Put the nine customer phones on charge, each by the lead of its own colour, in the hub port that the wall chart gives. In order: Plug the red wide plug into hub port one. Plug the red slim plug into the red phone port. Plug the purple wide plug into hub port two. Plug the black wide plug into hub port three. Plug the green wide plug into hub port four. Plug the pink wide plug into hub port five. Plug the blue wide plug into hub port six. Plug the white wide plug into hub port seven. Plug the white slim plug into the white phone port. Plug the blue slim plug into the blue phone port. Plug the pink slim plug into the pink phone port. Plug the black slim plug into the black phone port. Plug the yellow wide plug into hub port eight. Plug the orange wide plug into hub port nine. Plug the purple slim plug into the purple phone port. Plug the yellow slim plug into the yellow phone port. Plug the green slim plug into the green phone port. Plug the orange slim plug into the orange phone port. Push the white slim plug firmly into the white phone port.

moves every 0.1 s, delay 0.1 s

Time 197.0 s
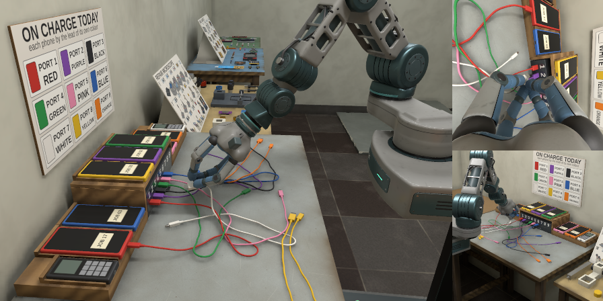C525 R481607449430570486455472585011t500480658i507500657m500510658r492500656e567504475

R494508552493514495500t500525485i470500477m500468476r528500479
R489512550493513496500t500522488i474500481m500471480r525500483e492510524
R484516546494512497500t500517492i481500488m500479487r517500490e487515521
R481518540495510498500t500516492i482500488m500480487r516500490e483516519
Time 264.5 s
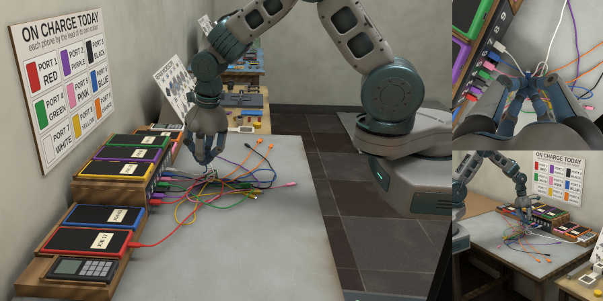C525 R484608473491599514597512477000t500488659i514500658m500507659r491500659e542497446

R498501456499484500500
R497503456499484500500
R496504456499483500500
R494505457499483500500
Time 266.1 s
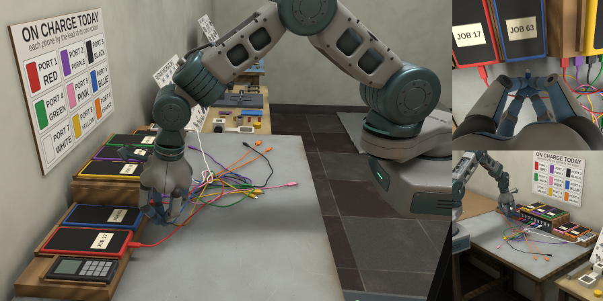C525 R465618422485599508583508555000t500488659i514500658m500507659r491500659e531509423

hold
R495499502500494501500
R489499504500487501500
R488499504499488501500
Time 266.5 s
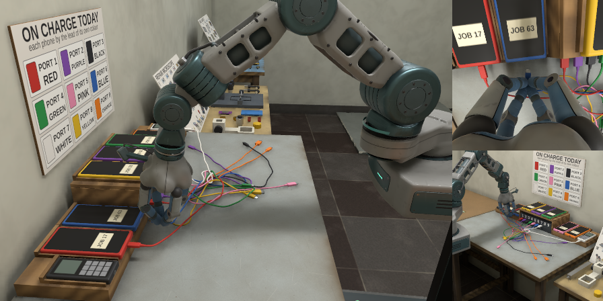C525 R464618422484598507581509558000t500488659i514500658m500507659r491500659e531509423

R491499503499493501500
R495499501
hold
R498499500
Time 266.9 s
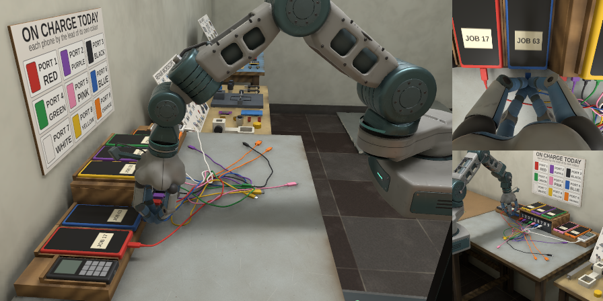C525 R460618423483598504573510568000t500488659i514500658m500507659r491500659e529510426

R498499500
R498500500
hold
hold
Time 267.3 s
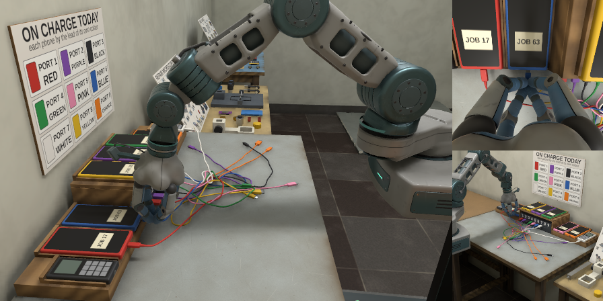C525 R460618423483598504573510567000t500488659i514500658m500507659r491500659e529511426

hold
R497499500
R496499500
R495500500
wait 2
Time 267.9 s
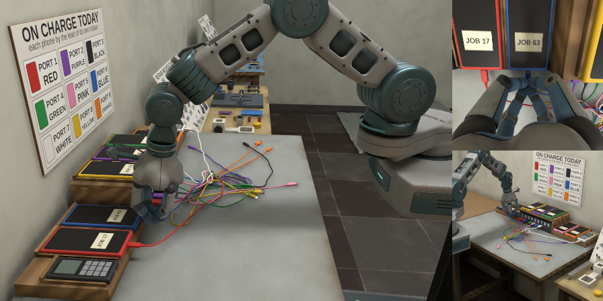C525 R459618423483598504573509568000t500488659i514500658m500507659r491500659e528511426

R495500500
hold
hold
hold
R496501501500500504500
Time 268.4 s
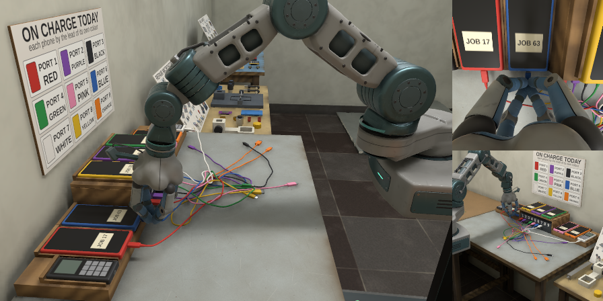C525 R459618423483599504573509567000t500488659i514500658m500507659r491500659e528511426

R496502501501500508500
R495501501
R492499501500501498500
R491497501499501492500
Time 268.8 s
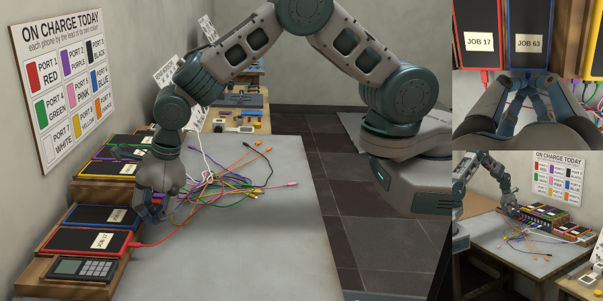C525 R459618423478597505572512568000t500488659i514500658m500507659r491500659e530510425

R491496501499500490500
R494498501
R498501501500500504500
R499502500500501508500
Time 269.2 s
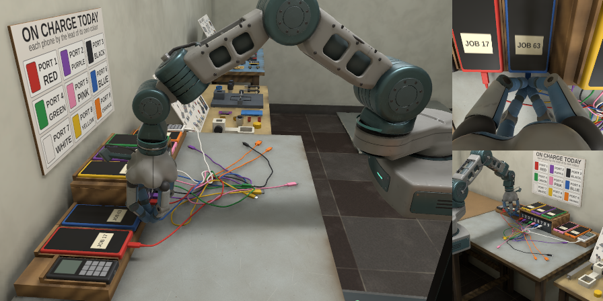C525 R458617423489599504573505568000t500488659i514500658m500507659r491500659e525514427

R498501500500501506500
R497500501500500502500
hold
hold
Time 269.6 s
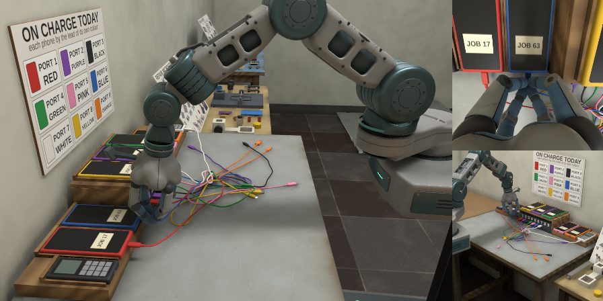C525 R458618423483598504573510568000t500488659i514500658m500507659r491500659e527512426

R500500500
hold
Rt500520486i471500480m500472478r530500477
R501500500t500505494i490500492m500494492r508500491
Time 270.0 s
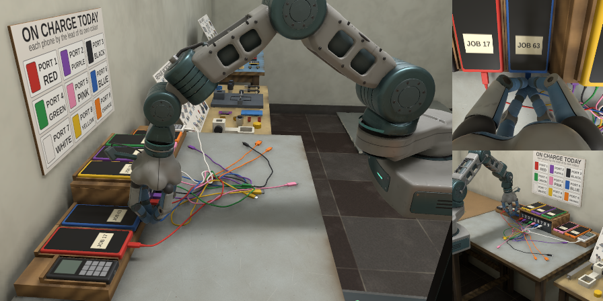C525 R458618423483598504573510568000t500488659i514500658m500507659r491500659e528511426

Rt500494499i504500499m500511499r491500498
R501499500t500492500i506500500m500513500r488500500
R502497500t500491501i507500501m500512502
R503496500t500496501i505500501m500507501
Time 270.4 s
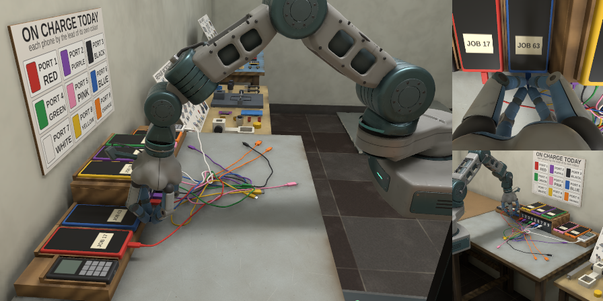C525 R458617423482598504573510568015t500482657i518500657m500516657r484500657e528511426

R504492500i501500500
R506488500t500501500
R508483500
R509482500
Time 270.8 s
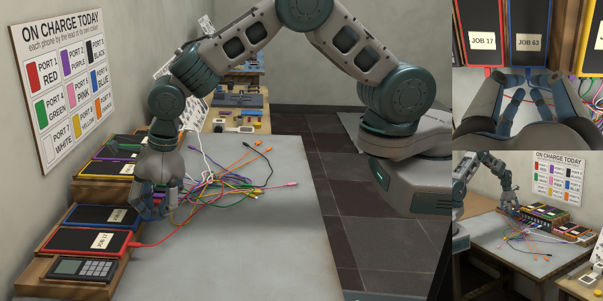C525 R460613423482598504573510567022t500480658i520500658m500520658r480500658e530508426

R506488500
hold
hold
hold
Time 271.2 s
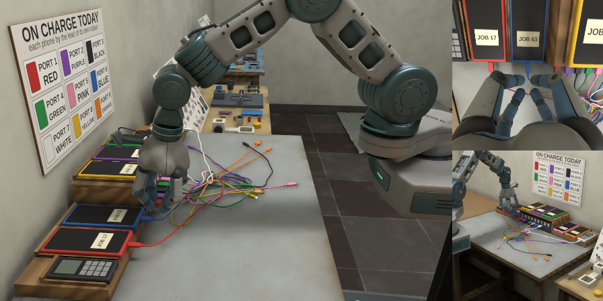C525 R463609423482598504573510567021t500480658i520500657m500520658r480500658e534505426

hold
R500500501501499500500
R501500502501498500500
R502499504501496499500
R503499507502493499500
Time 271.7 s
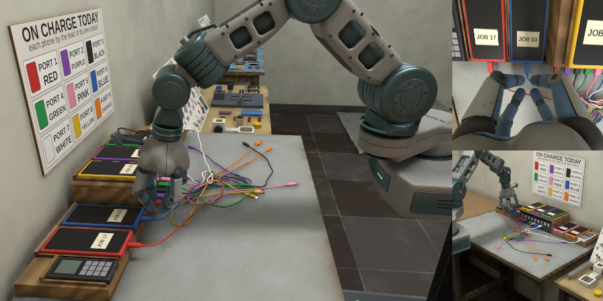C525 R463609423482598505572509569021t500480658i520500657m500520658r480500658e534505426

R504499509502491499500
R506498511502489498500e504498502
R507498514503487498500e505498502
R508498515504484498500e505497503
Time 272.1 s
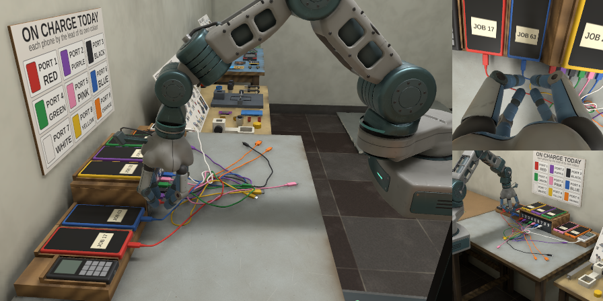C525 R464609427484599505563506578021t500480658i520500657m500520658r480500658e535504427

R509498517504482497500e505496504
R512498519504480496500e506496505
R514498520504478496500e507495505
R514497521505476496500e508494506
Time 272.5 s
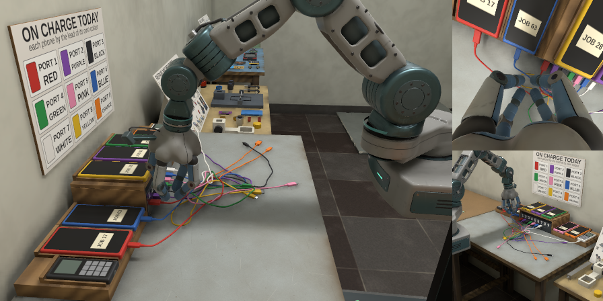C525 R469608434486599507540499592021t500480658i520500657m500520658r480500658e537502429

R516497522505475496500e508495506
R518497523504474495500e510495506
R520497523504472494500e510495506
R521497523504470494500e510495505
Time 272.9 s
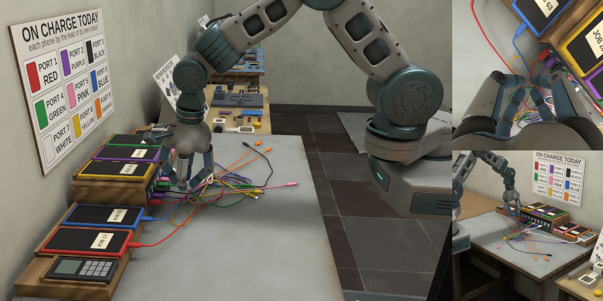C525 R476607444489599509504492600021t500480658i520500657m500520658r480500658e541500432

R523497523504469494500e512495505
R525497522503468493500e512494505
R526497522503468493500e513494505
R528497522502467493500e513494505
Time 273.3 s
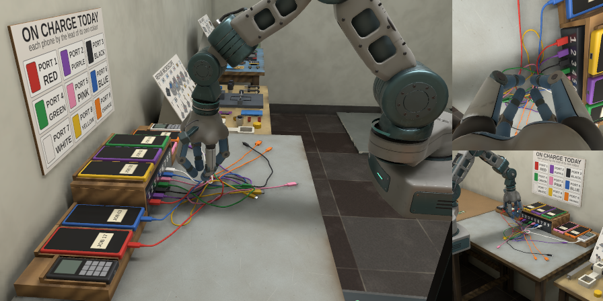C525 R486605453493599510458488590021t500480658i520500657m500520658r480500658e546497434

R530497521502467493500e514494504
R530497520501466493500e514495504
R530497518501466492500e514495503
R531497516500467492500e515495502
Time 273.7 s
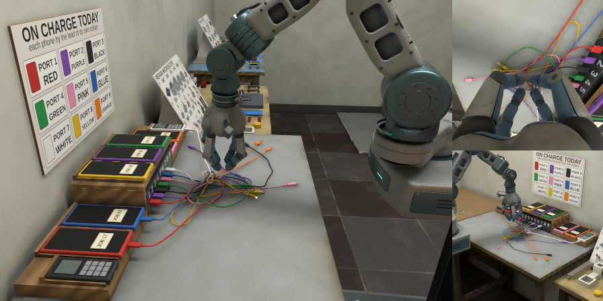C525 R498604462498599510419492558021t500480658i520500657m500520658r480500658e553495436

R532498515499467493500e515495502
R532498514499467493500e514495502
R532498513499468493500e515496500
R531497511498469494500e515496500
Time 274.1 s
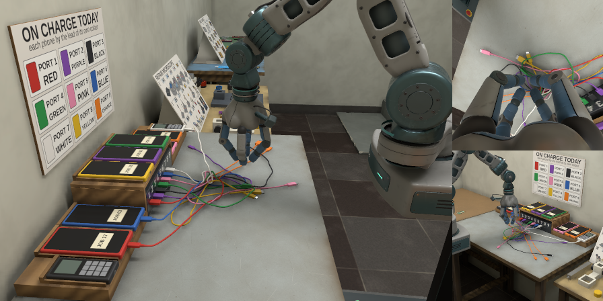C525 R512603469503600510401502512021t500480658i520500657m500520658r480500658e560492437

R530497509497470494500e514496500
R529498508497472494500e513495500
R528499507497473495500e512497500
R527499506497474495500e512497499
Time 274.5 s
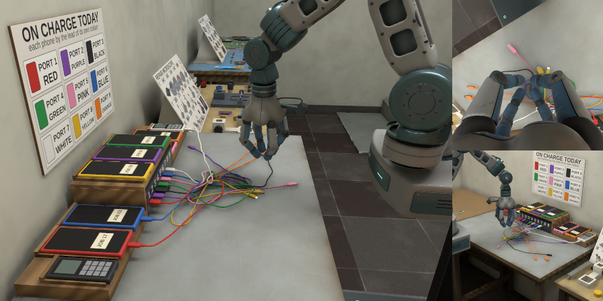C525 R526602473507599508406509468021t500480658i520500657m500520658r480500658e566490437

R526498504497476496500e512498499
R523498503497478496500e511498498
R521499503497480496500e509498499
R519499502497482497500e508498499
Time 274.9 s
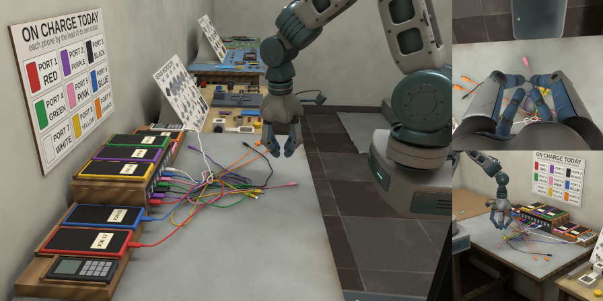C525 R537601475510599506424512436021t500480658i520500657m500520658r480500658e572489437

R517499502497484498500e508498499
R515499501497486498500e507499499
R512500501498488498500
R509500500499491498500
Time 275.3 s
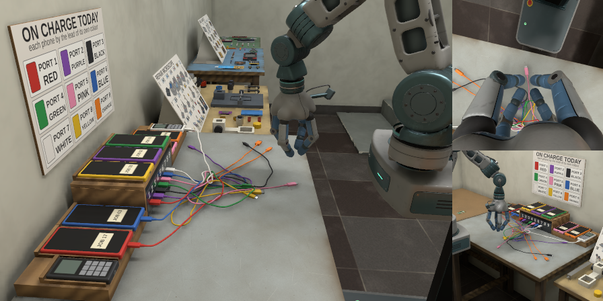C525 R544601476512599504443510419021t500480658i520500657m500520658r480500658e575488436

R507499500499494499500
R505499500499496499500
hold
R500500500500499500500
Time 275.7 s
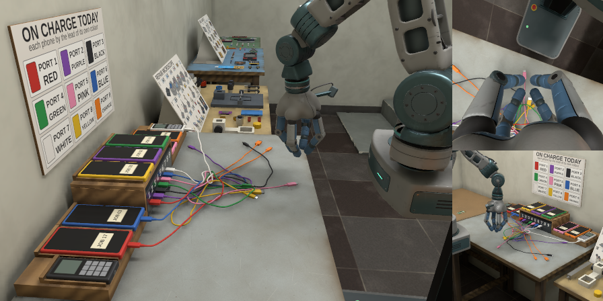C525 R548601476513599504452510413021t500480658i520500657m500520658r480500658e577488436

hold
hold
hold
hold
R500498501
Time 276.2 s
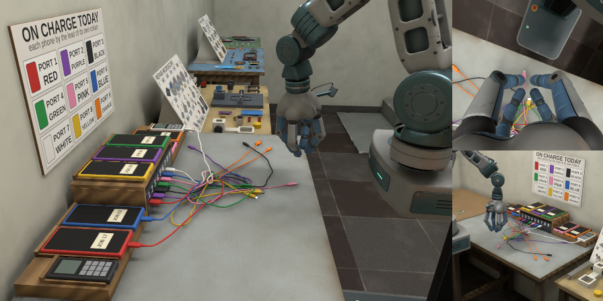C525 R548601476513599504453510412021t500480658i520500657m500520658r480500658e577488436

R500496501
R500497500
hold
hold
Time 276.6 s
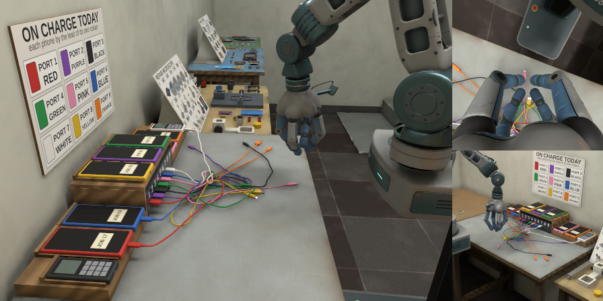C525 R548600476513599504453510412021t500480658i520500657m500520658r480500658e577487435

R494509501
R487521501
R482532502
R481535501
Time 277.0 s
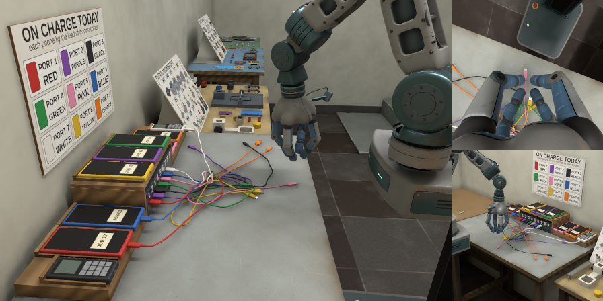C525 R544606476514599504453510412021t500480658i520500657m500520658r480500658e573489438

R484530501
R488522501
R494511500
R498503500
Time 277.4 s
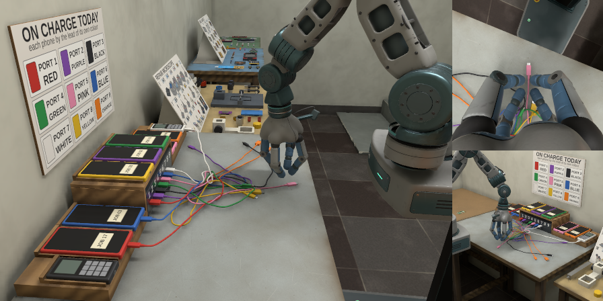C525 R538618476514599504453510412021t500480658i520500657m500520658r480500658e562495445

R500500500
hold
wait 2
R500501500
hold
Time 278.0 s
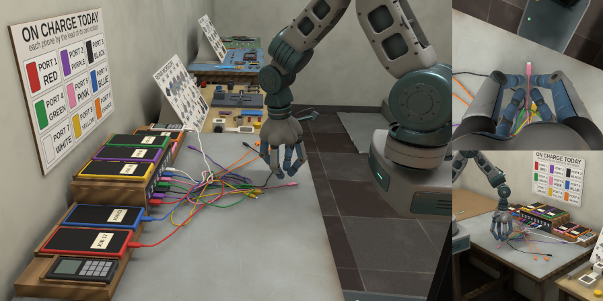C525 R538618476513599504453510412021t500480658i520500657m500520658r480500658e562496445

R500501500
hold
hold
R505507501500501500500
R510513501
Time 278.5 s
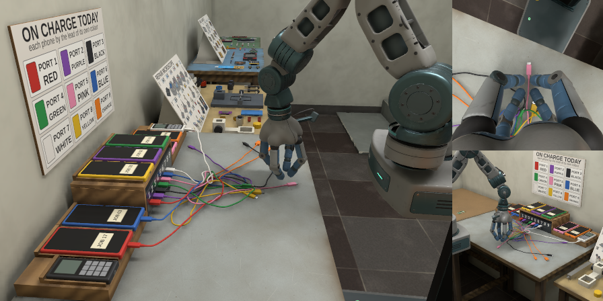C525 R538619476513599504453510412021t500480658i520500657m500520658r480500658e562496445

R509512501
R505508500
R502507500
R501507501e498506503
